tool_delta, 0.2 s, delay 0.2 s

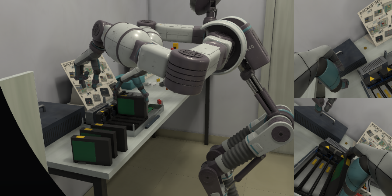R -93 422 1388, -1 100 1, -92 -1 40, 119, tips 21 -24 146, 30 139 147, 6 138 149. L -264 312 1263, 0 100 0, 92 0 -38, 16, tips 21 -32 153, 23 -84 155, 9 -54 93. Base. Camera 1325, -1 29 96, 100 4 0

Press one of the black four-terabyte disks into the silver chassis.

R500500503t498519505i498475507m501488503 L500500500500500500501t500499500i501501499m500500500 B500500500
